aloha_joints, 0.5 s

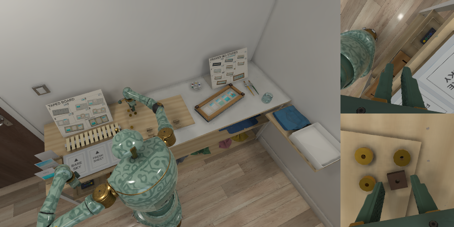R joints 80 36 -58 61 107 -121 156, 627 -340 43, 0 0 -100, 99 -11 0, 41. L joints 81 82 -56 139 142 -126 12, 343 328 146, 0 0 -100, 100 2 0, 14. Torso joints 248. Base. Camera -324 152 1382, 40 -41 -82, -73 -69 -1
[1.414, 1.428, -0.984, 2.420, 2.480, -2.197, 0.216, 0.13, 1.404, 0.631, -1.007, 1.070, 1.871, -2.119, 2.730, 0.37, 0.248, 0.000, 0.000, 0.000]

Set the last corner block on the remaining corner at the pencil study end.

[1.414, 1.428, -0.984, 2.419, 2.480, -2.197, 0.217, 0.13, 1.364, 0.625, -1.000, 1.042, 1.812, -2.052, 2.677, 0.37, 0.248, 0.000, 0.000, 0.000]
